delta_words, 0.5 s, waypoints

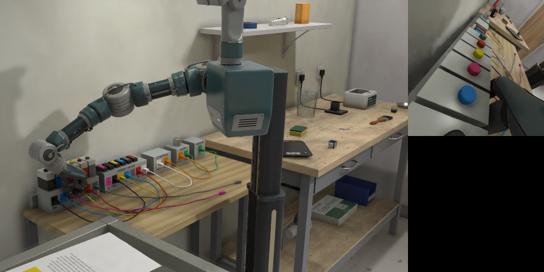R -445 693 1553, -2 100 8, 74 -4 67, 5, tips 14 37 124, 25 57 126, 6 57 125, -10 42 59, -22 41 52. Base. Camera 746, 1 29 96, 100 -2 0

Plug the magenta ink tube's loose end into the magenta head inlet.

R left 1 tipaway 0 open 13t501493501i499506499m500506500r500499508l500499506
